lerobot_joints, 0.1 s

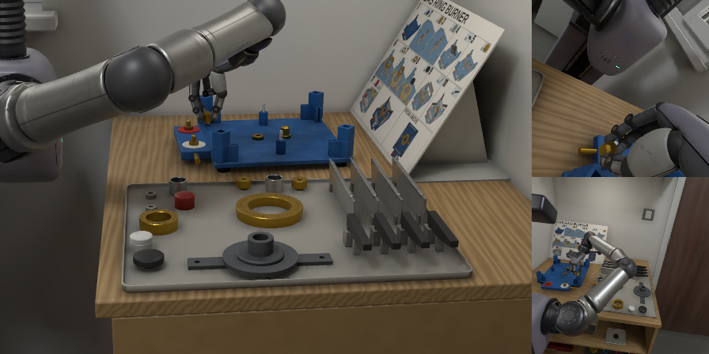R joints 120 41 78 93 -29 -98 -88, 383 -67 108, -1 -1 -100, -82 57 0, 6, tips 12 28 104, 21 49 106, 5 45 105, -8 34 49. Torso joints 613. Base. Camera 290 -1520 549, 12 93 -36, 99 -13 2
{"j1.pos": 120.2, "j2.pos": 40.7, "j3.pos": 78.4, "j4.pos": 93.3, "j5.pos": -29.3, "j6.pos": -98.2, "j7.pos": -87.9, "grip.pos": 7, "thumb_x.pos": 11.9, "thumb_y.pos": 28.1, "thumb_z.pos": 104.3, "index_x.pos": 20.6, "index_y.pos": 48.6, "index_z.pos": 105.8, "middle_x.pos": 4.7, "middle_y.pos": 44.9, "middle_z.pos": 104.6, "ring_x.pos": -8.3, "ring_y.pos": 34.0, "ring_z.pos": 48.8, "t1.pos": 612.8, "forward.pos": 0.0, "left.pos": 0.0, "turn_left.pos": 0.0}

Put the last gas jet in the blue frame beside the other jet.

{"j1.pos": 116.9, "j2.pos": 28.0, "j3.pos": 77.7, "j4.pos": 79.3, "j5.pos": -29.5, "j6.pos": -96.3, "j7.pos": -89.4, "grip.pos": 0, "thumb_x.pos": 15.0, "thumb_y.pos": 44.6, "thumb_z.pos": 98.5, "index_x.pos": 18.0, "index_y.pos": 37.7, "index_z.pos": 101.7, "middle_x.pos": 4.4, "middle_y.pos": 38.2, "middle_z.pos": 101.0, "ring_x.pos": -8.2, "ring_y.pos": 34.7, "ring_z.pos": 48.1, "t1.pos": 612.7, "forward.pos": 0.0, "left.pos": 0.0, "turn_left.pos": 0.0}
